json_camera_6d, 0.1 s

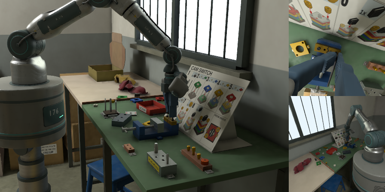R 117 77 1351, 1 98 19, 39 17 -91, 4. Base. Camera 509, 1 -97 -25
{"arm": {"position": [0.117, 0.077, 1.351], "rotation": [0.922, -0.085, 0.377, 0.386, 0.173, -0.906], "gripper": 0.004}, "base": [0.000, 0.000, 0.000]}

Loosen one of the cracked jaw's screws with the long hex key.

{"arm": {"position": [0.118, 0.080, 1.351], "rotation": [0.883, -0.114, 0.456, 0.469, 0.169, -0.867], "gripper": 0.000}, "base": [0.000, 0.000, 0.000]}
